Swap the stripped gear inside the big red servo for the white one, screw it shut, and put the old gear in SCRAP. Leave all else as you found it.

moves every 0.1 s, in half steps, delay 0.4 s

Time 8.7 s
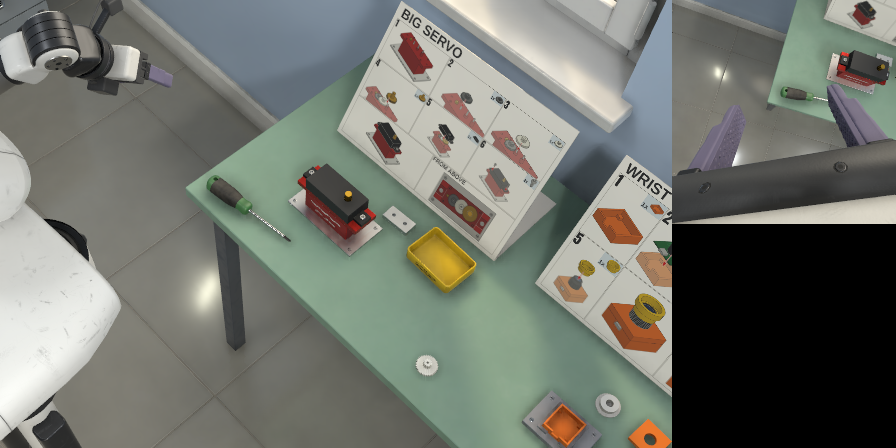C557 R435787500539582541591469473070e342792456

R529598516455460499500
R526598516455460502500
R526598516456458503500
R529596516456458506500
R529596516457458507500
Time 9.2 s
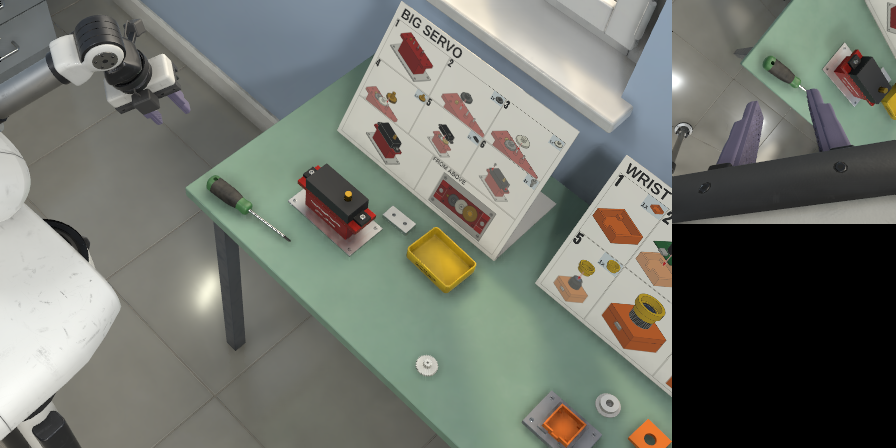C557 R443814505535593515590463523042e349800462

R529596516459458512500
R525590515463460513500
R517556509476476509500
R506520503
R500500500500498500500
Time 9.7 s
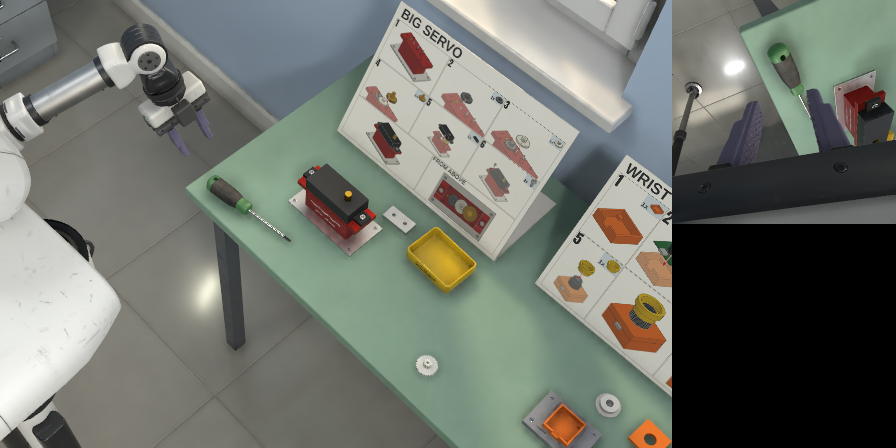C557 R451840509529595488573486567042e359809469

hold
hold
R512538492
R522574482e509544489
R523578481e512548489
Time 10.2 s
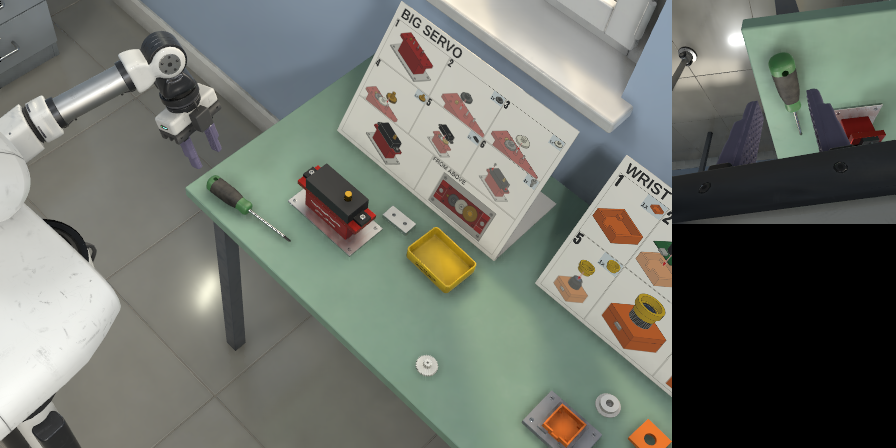C557 R454850511527594478562501578042e366812473

R517560486
R514550489
R513544490
R509526495
R503508497
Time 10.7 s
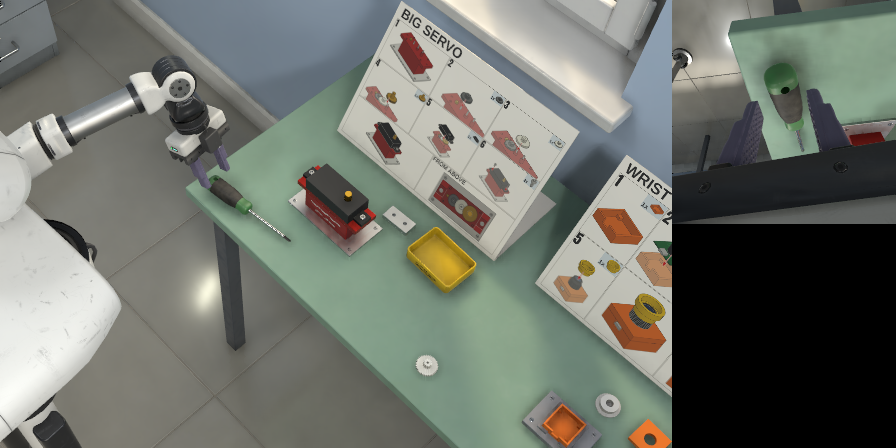C557 R458864508527594478562500578042e367819471

hold
hold
R500500500500500500460
R500500500500500500460
R500500500500500500460
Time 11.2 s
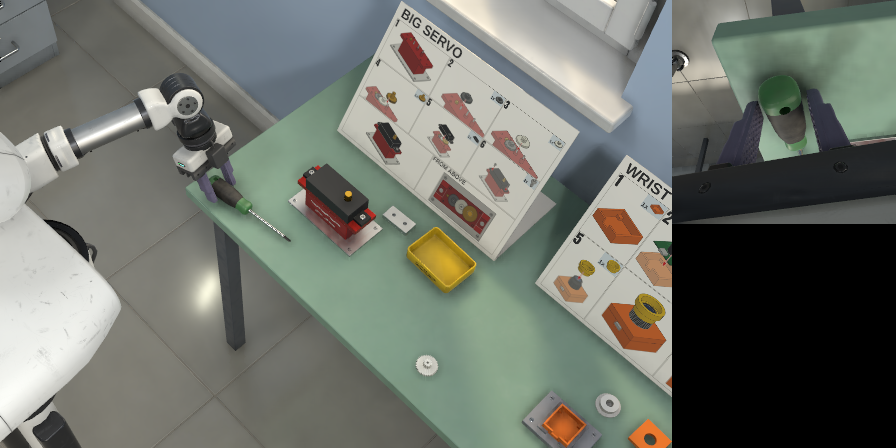C557 R460871506526594478562500578042e369823470

R499500501500500500463
hold
hold
R500500500
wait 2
R500454500
R500408500
R501388501501502499500
R504396502503504497500
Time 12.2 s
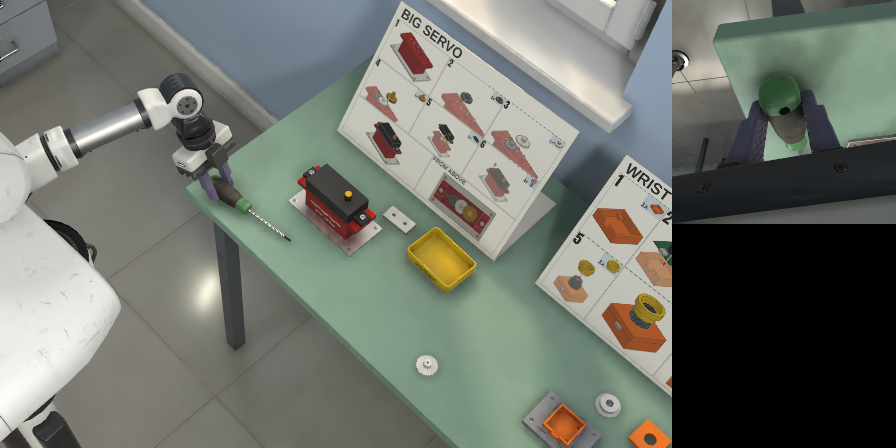C557 R460871506526594478562500578033e368823470

R513412507510512490500
R521430516520524481500
R530450526532536473500e500508497
R537464534542544469500
R541472535549548467500
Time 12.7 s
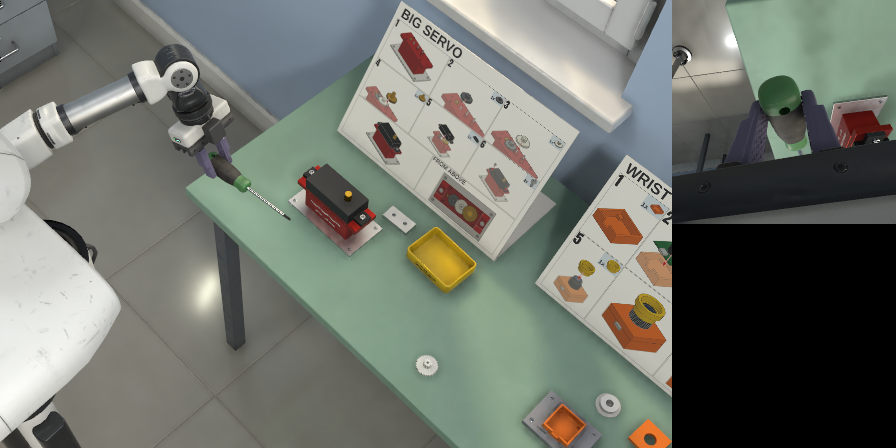C557 R460850507527594480563499578033e368813474

R543472537553548469500
R543470537556546472500
R541470535559544475500
R540470537561542478500
R541468535563540479500
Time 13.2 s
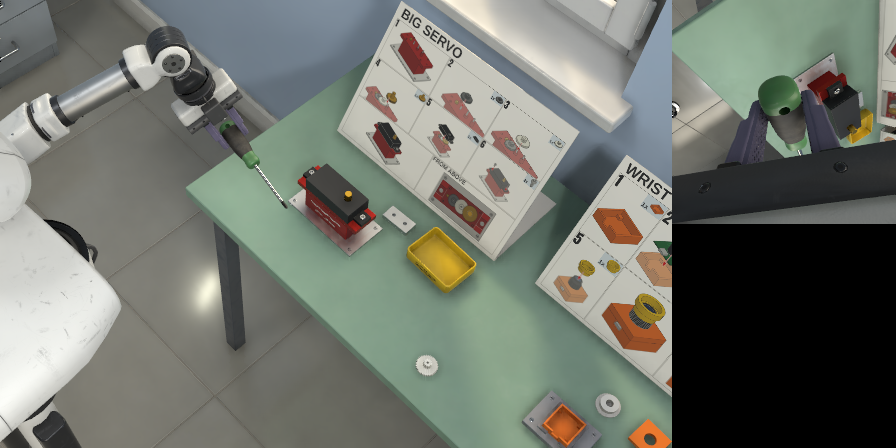C557 R468837514545589497580461546033e367814474

R541468535566536482500
R539468535567534484500
R537468534570530486500
R537468534571528488500
R539468532572524492500
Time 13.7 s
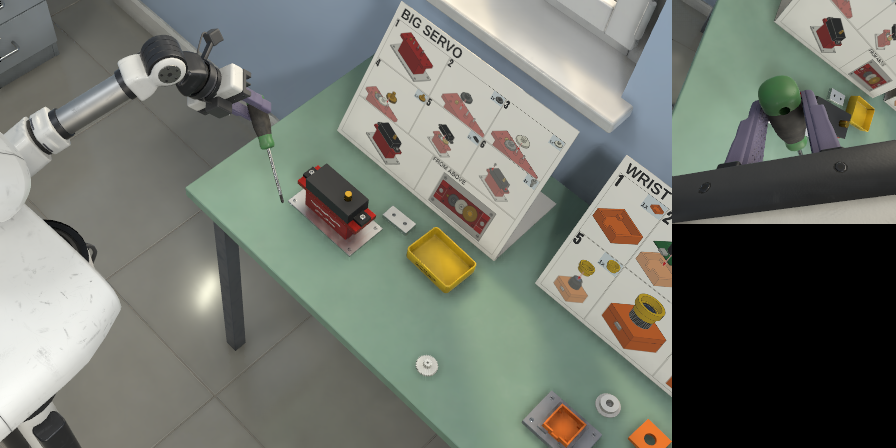C557 R480829524567572519575436483033e368821471

R539468532572520492500
R536474529569516495500
R530484526564512495500
R523506519548508496500
R514530512531504498500
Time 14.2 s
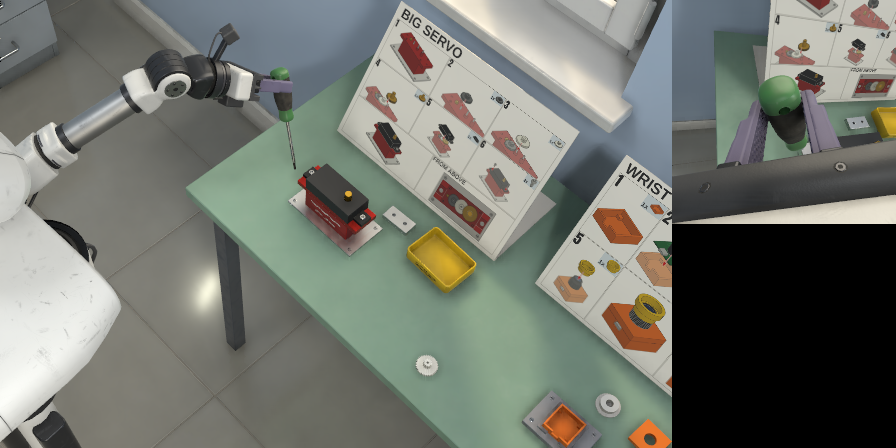C557 R490821533581545537556459428033e370827469

R507550507
R501560501
R500542500500500500500
R500514500
hold
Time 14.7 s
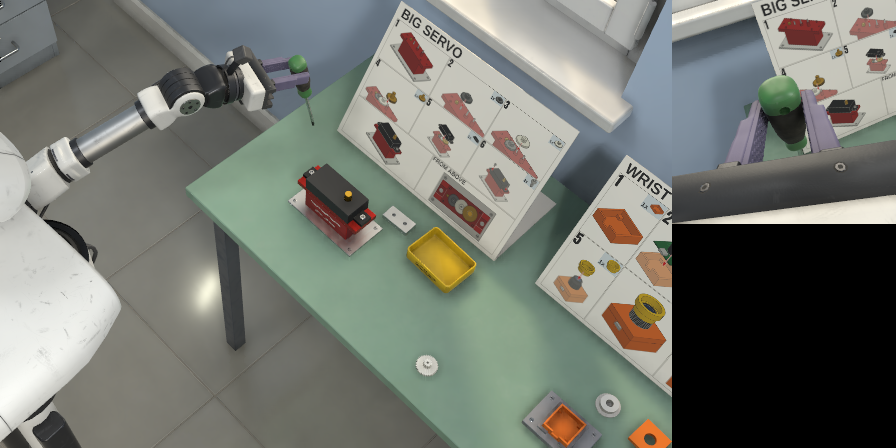C557 R497820539587521545547499412033e373833467

hold
R500508500500500500506
R497516497
R485518492
R472514485
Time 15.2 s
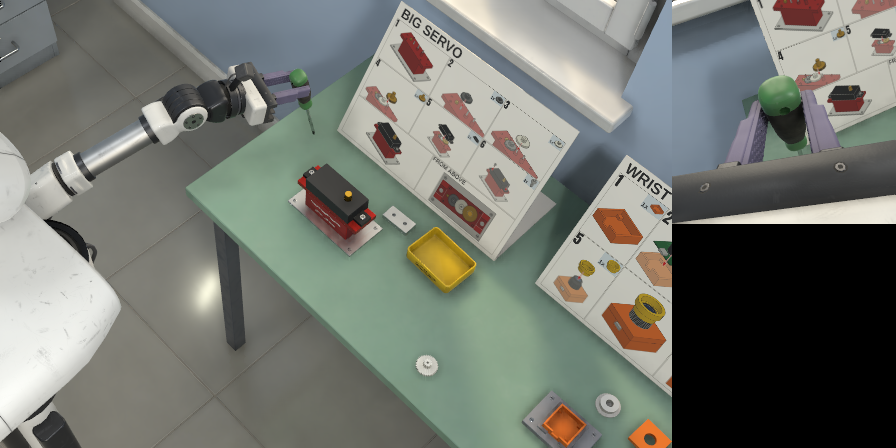C557 R498828540587520546547500412033e373837464

R468514484498500504500
R469516485495500510500
R478520488488502519500e476470506
R483520491482502528500e484454524
R486522491482500533500e489444532
